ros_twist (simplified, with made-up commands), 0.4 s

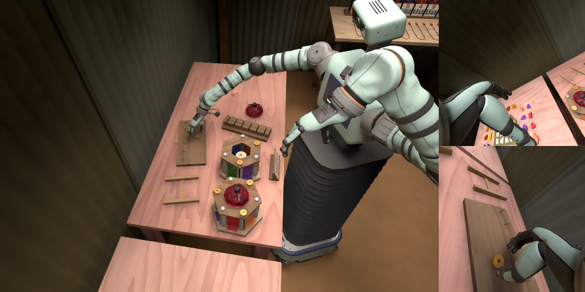R 588 -350 921, 0 0 -100, 93 37 0, 37, tips 12 14 104, 20 64 105, 5 64 105. L 421 342 1529, 0 0 -100, -100 0 0, 81, tips 13 10 103, 18 -89 104, 3 -90 105. Base. Camera 685 683 1987, -13 -64 -76, -97 24 -3

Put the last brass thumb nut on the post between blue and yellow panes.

right_twist: {linear: {x: -0.002, y: 0.001, z: -0.009}, angular: {x: 0.00, y: 0.00, z: 0.00}}
right_gripper: {position: 0.037}
right_thumb: {thumb_x: 0.000, thumb_y: 0.000, thumb_z: 0.000}
right_index: {index_x: 0.000, index_y: 0.000, index_z: 0.000}
right_middle: {middle_x: 0.000, middle_y: 0.000, middle_z: 0.000}
left_twist: {linear: {x: 0.000, y: 0.000, z: 0.000}, angular: {x: 0.00, y: 0.00, z: 0.00}}
left_gripper: {position: 0.081}
left_thumb: {thumb_x: 0.000, thumb_y: 0.000, thumb_z: 0.000}
left_index: {index_x: 0.000, index_y: 0.000, index_z: 0.000}
left_middle: {middle_x: 0.000, middle_y: 0.000, middle_z: 0.000}
cmd_vel: {linear: {x: 0.000, y: 0.000}, angular: {z: 0.000}}
